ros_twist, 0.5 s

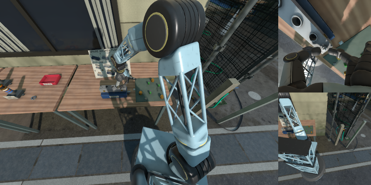R 512 485 956, -1 0 -100, 88 -47 -1, 20, tips 0 -23 158, 30 124 157, 0 20 160, -30 124 157. Base. Camera 10 220 1626, 56 13 -82, 23 -97 0

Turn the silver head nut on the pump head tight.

twist: {linear: {x: 0.000, y: 0.004, z: 0.001}, angular: {x: 0.01, y: -0.01, z: 1.77}}
gripper: {position: 0.020}
thumb: {thumb_x: 0.000, thumb_y: 0.000, thumb_z: 0.000}
index: {index_x: 0.000, index_y: -0.002, index_z: 0.000}
middle: {middle_x: 0.000, middle_y: 0.000, middle_z: 0.000}
ring: {ring_x: 0.000, ring_y: 0.001, ring_z: -0.002}
cmd_vel: {linear: {x: 0.000, y: 0.000}, angular: {z: 0.000}}
